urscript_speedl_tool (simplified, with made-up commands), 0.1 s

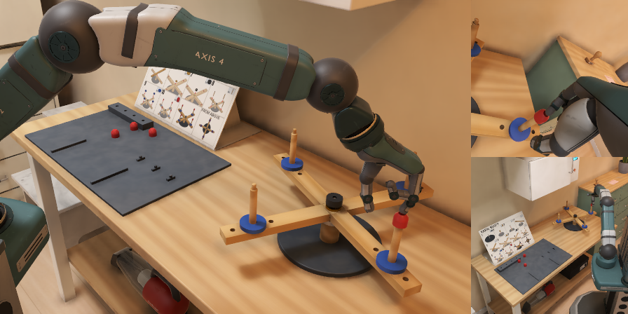R 251 442 627, 1 100 0, 100 -1 -9, 24, tips 15 20 125, 15 74 125, 6 44 74. Base. Camera 655, 1 49 87, 100 -1 0

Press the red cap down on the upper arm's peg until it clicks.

speedl(in_tool([-0.012, 0.006, 0.036, 0.00, 0.00, 0.00]), a=5)
rq_move(191)
set_thumb([0.000, 0.000, 0.000])
set_index([0.000, 0.000, 0.000])
set_middle([0.000, 0.000, 0.000])
set_base([0.000, 0.000, 0.00])
